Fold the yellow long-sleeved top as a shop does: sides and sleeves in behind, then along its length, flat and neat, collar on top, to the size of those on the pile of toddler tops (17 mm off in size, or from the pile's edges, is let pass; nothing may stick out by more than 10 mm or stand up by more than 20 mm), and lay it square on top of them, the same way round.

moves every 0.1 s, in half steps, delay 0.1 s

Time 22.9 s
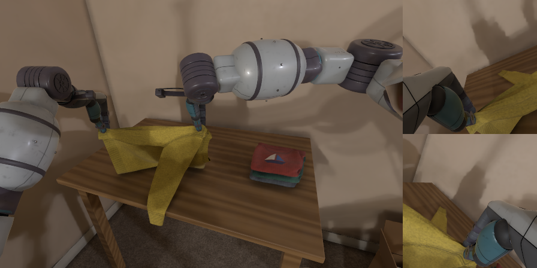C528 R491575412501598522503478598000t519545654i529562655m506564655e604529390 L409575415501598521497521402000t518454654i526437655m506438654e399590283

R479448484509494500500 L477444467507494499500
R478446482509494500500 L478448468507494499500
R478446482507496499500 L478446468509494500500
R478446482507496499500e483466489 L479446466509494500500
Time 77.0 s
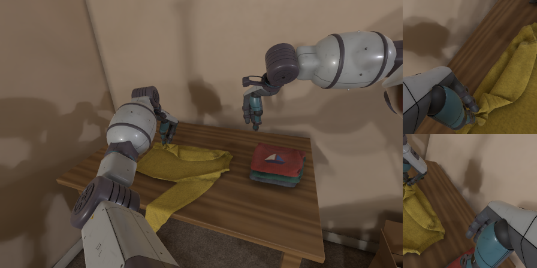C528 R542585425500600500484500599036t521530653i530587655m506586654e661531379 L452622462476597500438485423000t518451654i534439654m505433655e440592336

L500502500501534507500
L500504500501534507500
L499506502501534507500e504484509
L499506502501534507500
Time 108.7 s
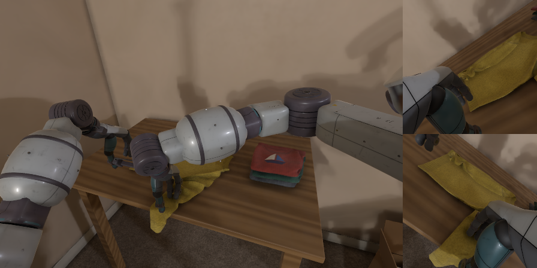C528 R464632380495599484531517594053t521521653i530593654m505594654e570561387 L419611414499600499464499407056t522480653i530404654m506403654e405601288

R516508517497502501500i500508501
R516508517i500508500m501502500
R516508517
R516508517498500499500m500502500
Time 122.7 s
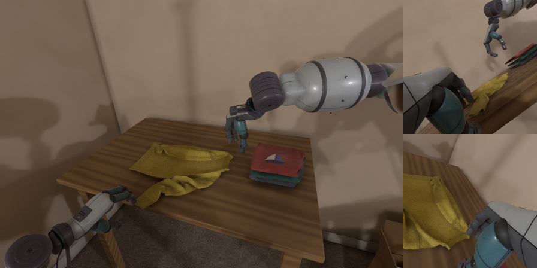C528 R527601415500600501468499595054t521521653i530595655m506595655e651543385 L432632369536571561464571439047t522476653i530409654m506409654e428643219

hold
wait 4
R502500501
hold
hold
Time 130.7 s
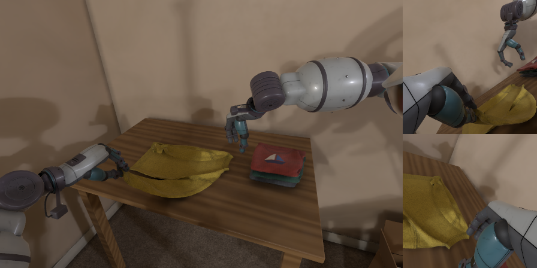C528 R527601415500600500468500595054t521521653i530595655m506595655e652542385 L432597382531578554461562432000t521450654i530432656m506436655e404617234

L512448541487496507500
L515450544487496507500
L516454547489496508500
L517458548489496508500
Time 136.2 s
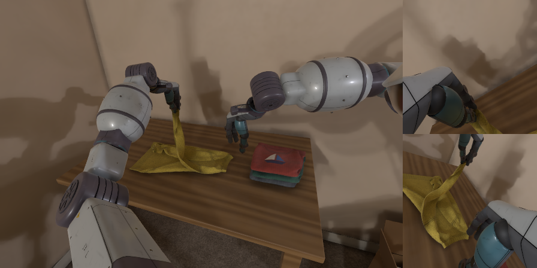C528 R527601415500600500468500595054t521521653i530595655m506595655e652542385 L467588475510596525468527409000t521451654i530432656m506437655e436588335

L520546540507498499500
L518548539507498499500
L517550536507498499500
L516552534505498498500
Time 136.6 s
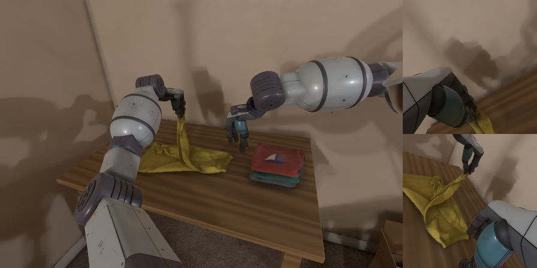C528 R527601415500600500468500595054t521521653i530595655m506595655e652542385 L471599483510595530469531410000t521451654i530432656m506437655e442592338

L514548530505498498500
L511546526508498498500
L509540521
L508532515505498498500
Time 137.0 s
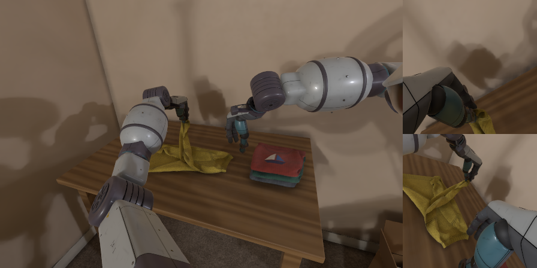C528 R527601415500600500468500595054t521521653i530595655m506595655e652542385 L473609489512594533471535411000t521451654i530432656m506437655e447596340

L506518510
L502514505
L501506503502500501500
hold
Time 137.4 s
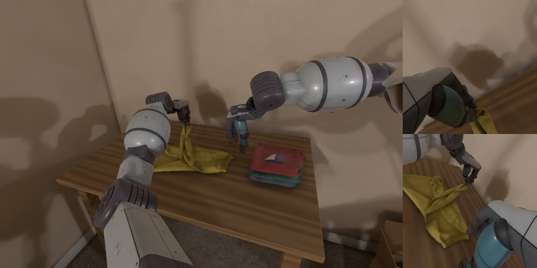C528 R527601415500600500468500595054t521521653i530595655m506595655e652542385 L474611491512593535471537412000t521451654i530432656m506437655e449598340

hold
hold
hold
hold
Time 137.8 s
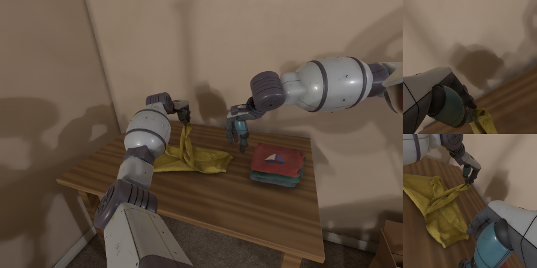C528 R527601415500600500468500595054t521521653i530595655m506595655e652542385 L474611491511593536471537412000t521451654i530432656m506437655e449598340

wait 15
L499496497
L497488494498500499500
L493480487497500501500e483486498
L492470482497500501500
L488460476495502502500
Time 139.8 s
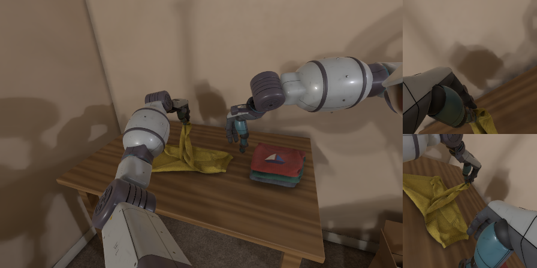C528 R527601415500600500468500595054t521521653i530595655m506595655e652542385 L473609489511593534471536411000t521451654i530432656m506437655e446596339

L486454470493502501500
L485448465495502502500
L481450458495502502500
L481450456493502501500
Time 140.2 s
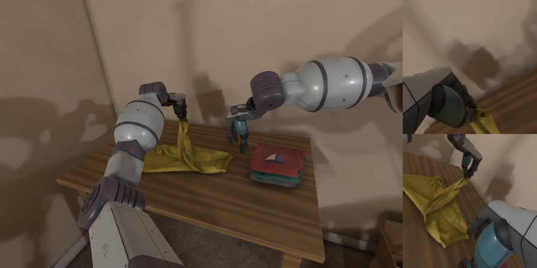C528 R527601415500600500468500595054t521521653i530595655m506595655e652542385 L471600483510594531470533410000t521451654i530432656m506437655e442594337

L480454453493502501500
L480456453495502502500
L477456449
L476456447496504500500
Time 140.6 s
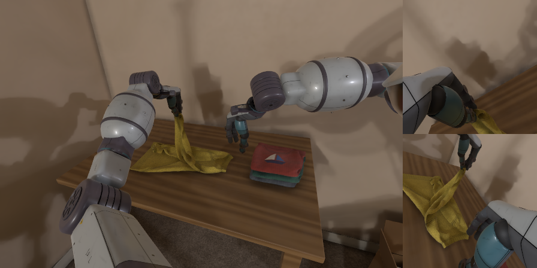C528 R527601415500600500468500595054t521521653i530595655m506595655e652542385 L466589472509596527468529410000t521451654i530432656m506437655e432591331

L476458444496504500500
L476458444495504502500
L475460441e459482467
L475464441497504501500
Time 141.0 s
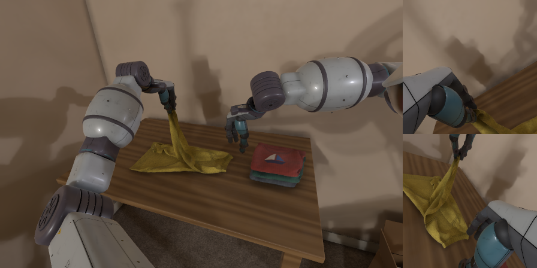C528 R527601415500600500468500595054t521521653i530595655m506595655e652542385 L461580459509596525466526410000t521451654i530432656m506437655e424588325

L473470440497504501500
L474476438496506500500
L474482438
L474492438498504499500
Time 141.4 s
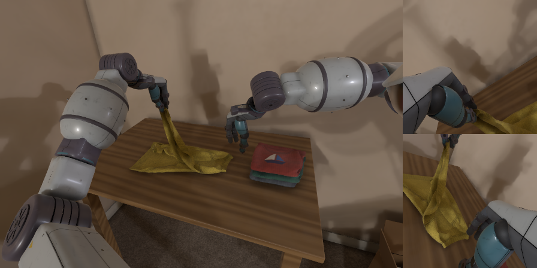C528 R527601415500600500468500595054t521521653i530595655m506595655e652542385 L455574446509597523463525410000t521451654i530432656m506437655e417588316

L472498438501504498500
L470504437502506496500
L470506434504506497500
L471510432506506497500
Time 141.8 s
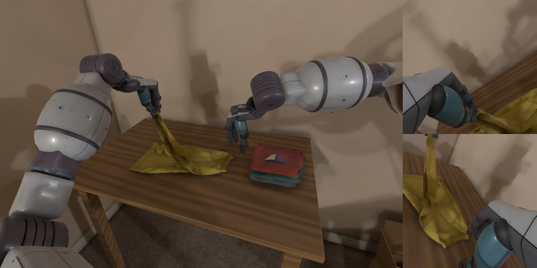C528 R527601415500600500468500595054t521521653i530595655m506595655e652542385 L450573432511596524461527412000t521451654i530432656m506437655e409591304

L471512432507506495500
L469514431510506494500
L471514432511506492500
L471516432511506492500
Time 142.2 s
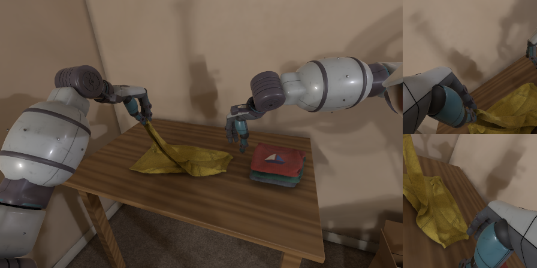C528 R527601415499600500468500595054t521521653i530595655m506595655e652542385 L444576417515594531458534416000t521451654i530432656m506437655e403597286

L471518435511506492500e476518410
L472520438511506492500e478514409
L473522440511506492500
L474528443510506494500
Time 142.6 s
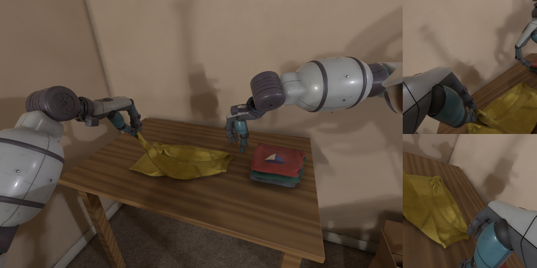C528 R527601415499600500468500595054t521521653i530595655m506595655e652542385 L438579404521590539457544421000t521451654i530432656m506437655e398601266

L475534446510508494500
L475542446511508492500
L475548446511506492500
L475554448511506492500
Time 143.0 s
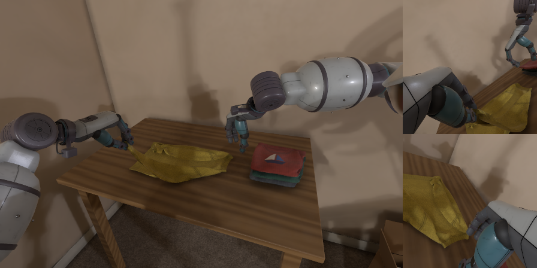C528 R527601415499600500468500595054t521521653i530595655m506595655e652542385 L433587392527585545456553428000t521450654i530432656m506437655e398606247

L476556451512508490500
L479560455512508490500
L480562457511506492500
L481562463511508492500
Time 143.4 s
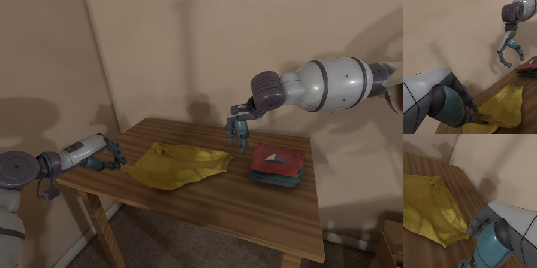C528 R527601415499600500468500595054t521521653i530595655m506595655e652542385 L428598381535578552456562435000t521450654i530432656m506437655e405618234

L484562466510508490500
L486560472509508491500
L486558475508508493500
L490550481508506493500
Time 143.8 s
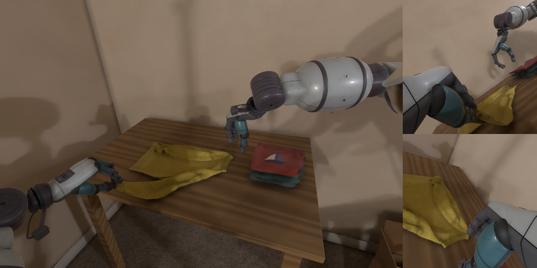C528 R527601415500600500468500595054t521521653i530595655m506595655e652542385 L425610374542571556457570443000t522450654i530432656m506437655e414631230

L493540487506504494500
L495528493502504496500e513514498
L496516495501502498500e505506498
L499508497e503504499
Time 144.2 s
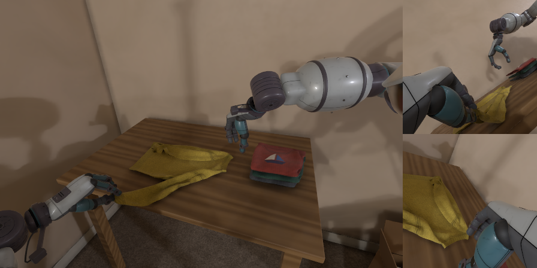C528 R527601415500600500468500595054t521521653i530595655m506595655e652542385 L424618372547567558458574448000t522450654i530432656m506437655e419636229

hold
hold
hold
Rt506502501i500505500m500501500
Rt537521498i501523499m500516503
